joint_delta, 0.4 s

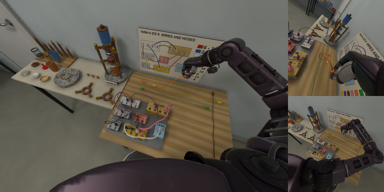R joints 49 67 -41 107 87 -68 -11, 477 -249 254, -3 3 -100, 73 68 0, 2, tips 13 28 104, 14 47 106, 5 38 53, -9 36 47, -18 35 42. Torso joints 719. Base. Head -5 57. Camera 120 -9 646, 54 -4 -84, -8 -100 0

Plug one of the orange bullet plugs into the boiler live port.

R602416379450638465458499t501515495i503484494m500500500r500500500l500500500 T501 B500500500 E499500
